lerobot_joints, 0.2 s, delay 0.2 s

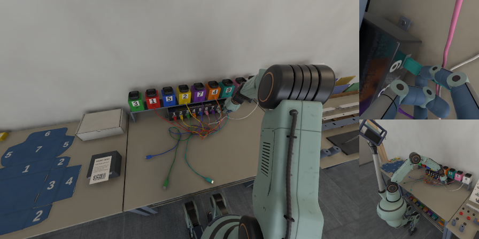R joints 27 34 88 25 27 139, 575 -271 54, 40 -8 -91, -91 5 -40, 15, tips 0 28 102, 8 6 146, -6 6 145. Torso joints 146. Base. Camera 59 191 644, 64 -16 -75, -24 -97 0
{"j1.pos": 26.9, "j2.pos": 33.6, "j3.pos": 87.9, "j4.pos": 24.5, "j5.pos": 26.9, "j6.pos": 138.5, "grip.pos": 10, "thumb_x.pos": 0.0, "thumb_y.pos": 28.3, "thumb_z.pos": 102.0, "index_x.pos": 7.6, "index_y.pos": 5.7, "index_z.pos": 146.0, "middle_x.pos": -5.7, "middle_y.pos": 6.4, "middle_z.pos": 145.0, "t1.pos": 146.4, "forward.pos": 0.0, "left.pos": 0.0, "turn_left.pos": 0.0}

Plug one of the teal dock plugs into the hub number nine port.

{"j1.pos": 26.9, "j2.pos": 33.6, "j3.pos": 87.8, "j4.pos": 24.8, "j5.pos": 26.8, "j6.pos": 138.3, "grip.pos": 23, "thumb_x.pos": 0.0, "thumb_y.pos": 28.2, "thumb_z.pos": 102.1, "index_x.pos": 18.5, "index_y.pos": 11.7, "index_z.pos": 145.0, "middle_x.pos": -16.7, "middle_y.pos": 12.4, "middle_z.pos": 144.0, "t1.pos": 146.4, "forward.pos": 0.0, "left.pos": 0.0, "turn_left.pos": 0.0}
